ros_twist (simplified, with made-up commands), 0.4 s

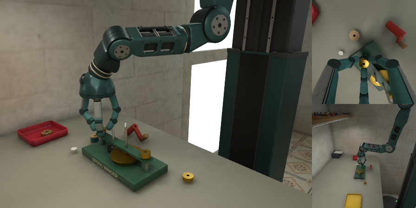R 434 -109 76, -1 1 -100, -60 80 1, 29, tips 0 -22 152, 20 11 153, -20 12 152. Base. Camera 628 484 340, -51 -80 -31, -84 54 0

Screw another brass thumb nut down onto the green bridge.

twist: {linear: {x: 0.002, y: -0.002, z: -0.004}, angular: {x: 0.00, y: -0.01, z: 0.99}}
gripper: {position: 0.007}
thumb: {thumb_x: 0.000, thumb_y: 0.000, thumb_z: 0.001}
index: {index_x: 0.000, index_y: 0.000, index_z: 0.000}
middle: {middle_x: 0.001, middle_y: -0.001, middle_z: 0.000}
cmd_vel: {linear: {x: 0.000, y: 0.000}, angular: {z: 0.000}}
